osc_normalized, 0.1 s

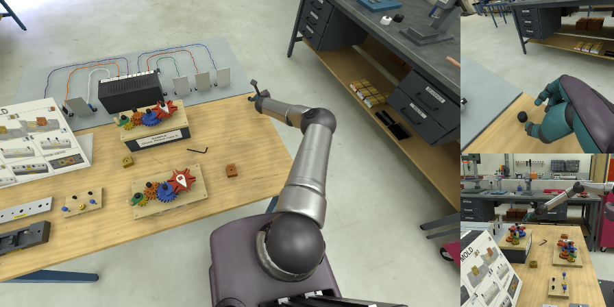R 842 -138 40, 61 35 -71, 50 -87 0, 19, tips 15 23 125, 15 71 125, 6 43 74, -10 40 66, -21 40 59. Base. Camera 12 141 836, 53 -9 -85, -17 -99 0

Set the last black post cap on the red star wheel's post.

[0.027, 0.016, -0.023, 0.000, 0.001, 0.021, 0.60, 0.000, 0.000, 0.000, 0.000, 0.000, 0.000, 0.000, 0.000, 0.000, 0.000, 0.000, 0.000, 0.000, 0.000, 0.000, 0.000, 0.000, 0.000]
